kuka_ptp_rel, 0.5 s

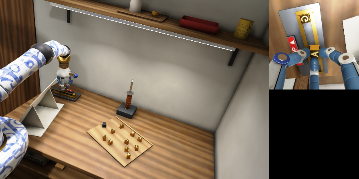R joints -12 69 32 51 -32 67 -123, 628 266 75, 0 0 -100, -95 31 0, 14, tips 0 -16 147, 15 10 147, -9 5 145. Torso joints 553. Base. Camera -107 -688 801, 75 43 -50, 57 -80 17

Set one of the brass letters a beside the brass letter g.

PTP_REL {A1 -9.09, A2 4.31, A3 0.88, A4 -8.94, A5 -1.10, A6 3.79, A7 -3.96}
GRIP(0.3)
